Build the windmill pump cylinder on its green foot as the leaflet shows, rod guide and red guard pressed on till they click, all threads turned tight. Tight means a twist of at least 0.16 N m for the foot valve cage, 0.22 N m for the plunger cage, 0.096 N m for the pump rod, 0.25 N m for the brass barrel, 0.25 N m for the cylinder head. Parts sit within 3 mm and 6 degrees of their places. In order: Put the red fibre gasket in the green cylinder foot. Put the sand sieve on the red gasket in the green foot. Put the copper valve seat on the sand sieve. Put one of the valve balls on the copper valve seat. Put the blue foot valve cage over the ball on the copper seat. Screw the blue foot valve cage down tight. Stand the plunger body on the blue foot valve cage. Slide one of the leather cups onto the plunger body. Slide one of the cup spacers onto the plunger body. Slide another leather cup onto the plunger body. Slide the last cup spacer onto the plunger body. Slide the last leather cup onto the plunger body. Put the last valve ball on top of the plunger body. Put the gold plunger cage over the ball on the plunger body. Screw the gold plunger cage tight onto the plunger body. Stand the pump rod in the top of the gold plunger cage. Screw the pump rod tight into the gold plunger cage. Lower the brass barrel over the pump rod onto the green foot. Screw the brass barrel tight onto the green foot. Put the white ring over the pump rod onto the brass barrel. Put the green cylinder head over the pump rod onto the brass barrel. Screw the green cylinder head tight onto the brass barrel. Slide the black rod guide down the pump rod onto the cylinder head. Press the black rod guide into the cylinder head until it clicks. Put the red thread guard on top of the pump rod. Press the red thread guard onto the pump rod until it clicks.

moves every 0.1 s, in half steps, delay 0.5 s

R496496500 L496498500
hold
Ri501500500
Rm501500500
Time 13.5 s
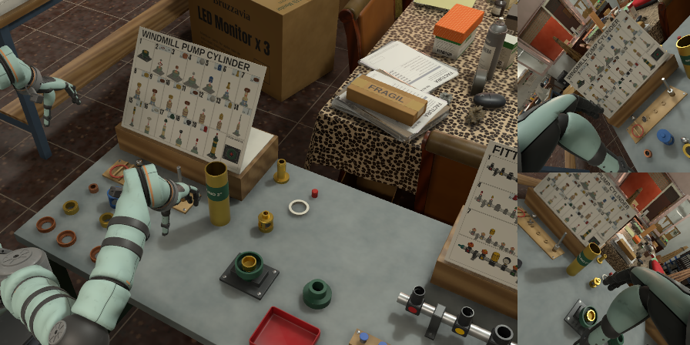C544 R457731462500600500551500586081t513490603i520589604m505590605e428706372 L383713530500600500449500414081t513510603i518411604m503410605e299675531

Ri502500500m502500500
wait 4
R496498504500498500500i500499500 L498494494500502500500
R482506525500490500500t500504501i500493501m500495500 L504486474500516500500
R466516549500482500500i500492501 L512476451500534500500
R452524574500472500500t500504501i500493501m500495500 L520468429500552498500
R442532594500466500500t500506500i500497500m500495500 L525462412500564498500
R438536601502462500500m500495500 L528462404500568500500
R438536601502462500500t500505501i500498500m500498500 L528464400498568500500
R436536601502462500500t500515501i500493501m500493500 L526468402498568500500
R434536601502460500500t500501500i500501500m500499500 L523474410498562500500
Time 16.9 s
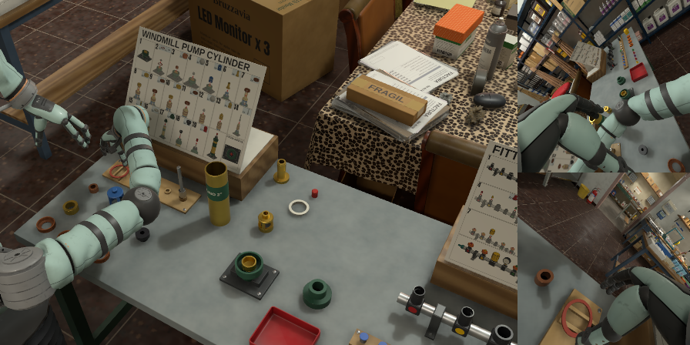C544 R396784567500600500423500564068t513499605i520579606m505580605e431746483 L396702488500600500400500502081t513510603i518411604m503410605e316681530

L496496498
R496494496 L496494496
hold
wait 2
R500522500
R500544502
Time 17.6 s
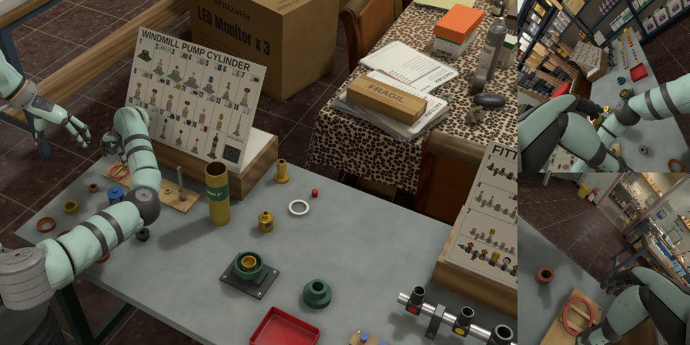C544 R396784567500600500423500564068t513499605i520579606m505580605e431747483 L396701487500600500400500502081t513510603i518411604m503410605e316681530

R500546500
R500538500
R500526500
R500518498
R498508498
hold
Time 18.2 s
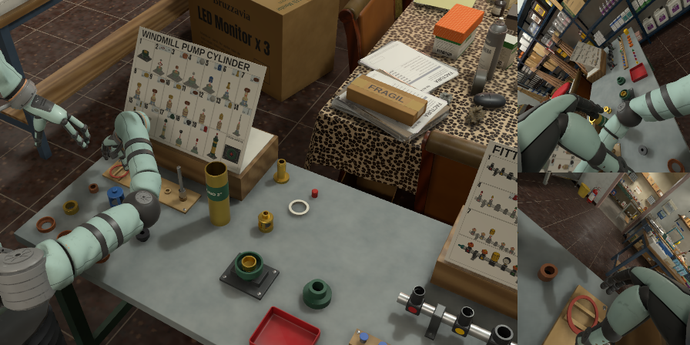C544 R396789567500600500423500564068t513499605i520579606m505580605e430750483 L396701487500600500400500502081t513510603i518411604m503410605e316681529

hold
Rt500503500i500499500m500497500
Rt500505500i500493500m500495500
Ri500491500m500495500
Rt500505500i500497500m500495500
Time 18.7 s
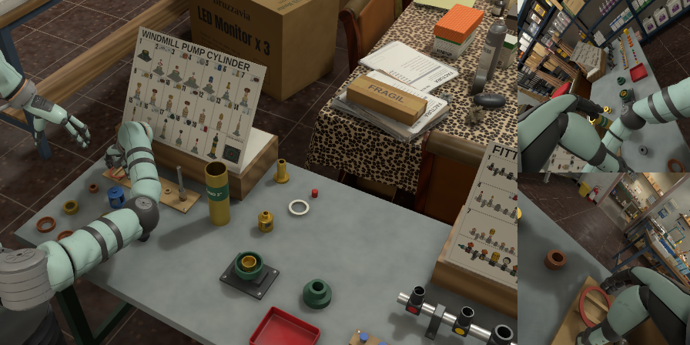C544 R396797567500600500423500564068t513499605i520579606m505580605e429754483 L396701487500600500400500502081t513510603i518411604m503410605e316681529

Rt500505500i500497500m500495500
hold
Ri500499500m500499500
Rt500506500i500498500m500498500
R498496498
R498490498t500507500i500496500m500497500
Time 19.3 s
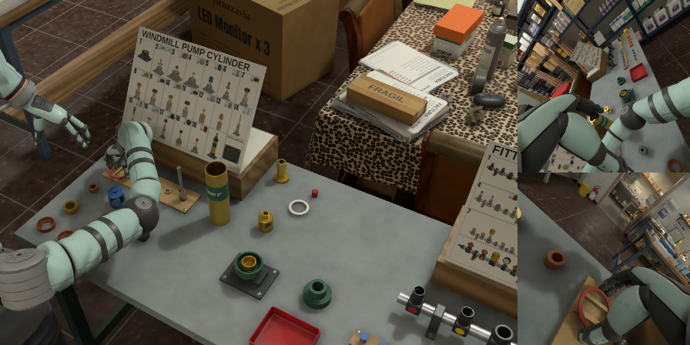C544 R396797567500600500423500564057t513504605i520572606m505574605e429754483 L396701487500600500400500502081t513510603i518411604m503410605e316681529

R498482498
R498472498
R498462498i499496500
R498442498
R498426498
R500446496
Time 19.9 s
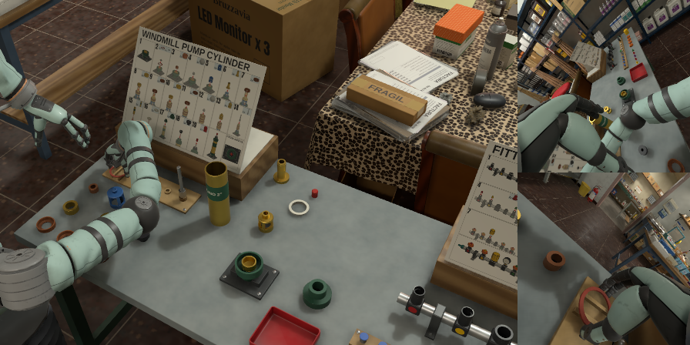C544 R396796567500600500423500564053t513507605i520572606m505572605e429754483 L396701487500600500400500502081t513510603i518411604m503410605e316681529

R507474489498504500500e510482495
R533480466500512500500
R559478440500520500500
R576478422500526500500
R585482414500528502500
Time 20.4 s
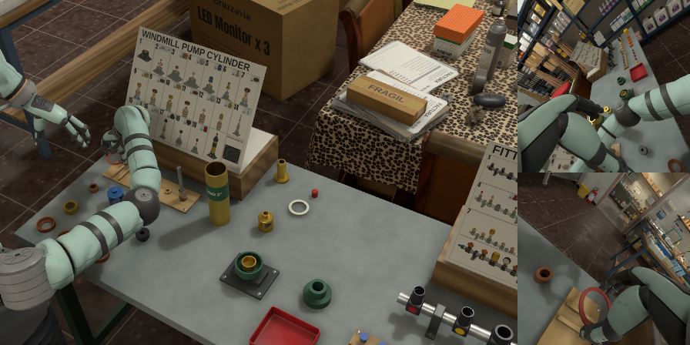C544 R396782567500600500423500564053t513507605i520572606m505571605e430747483 L396701487500600500400500502081t513510603i518411604m503410605e316681529

R589488411498528502500
R589490413498530500500
R589490413498530500500
R589492411498528500500
R587494413498530500500
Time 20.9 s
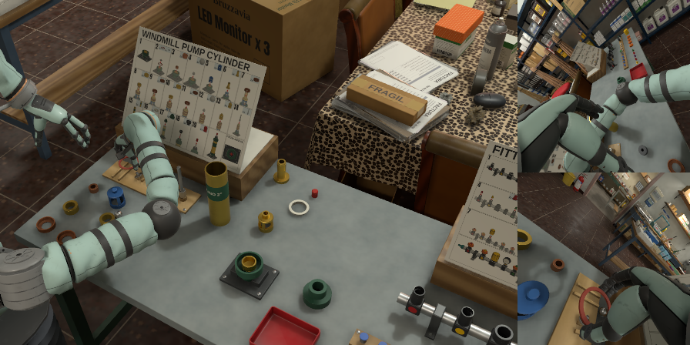C544 R411777553501600501436500576053t513507605i520572606m505571605e444743470 L396701487500600500400500502081t513510603i518411604m503410605e316681529

R587494413498530502500
R589496411498530502500e504466404
R589496411498530500500e495460409
R587496413498528500500e489458417
R587496413498528498500
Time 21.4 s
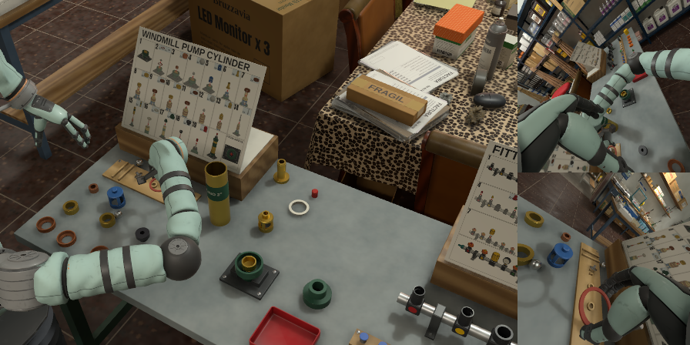C544 R436775529500600501459499591053t513507605i520572606m505571605e458739440 L396701487500600500400500502081t513510603i518411604m503410605e316681529

R589500413498530498500t502507500m500497499
R589500415498530500500
R587502413498530500500 L496498500
R585504414500528500500
R576510424500526498500
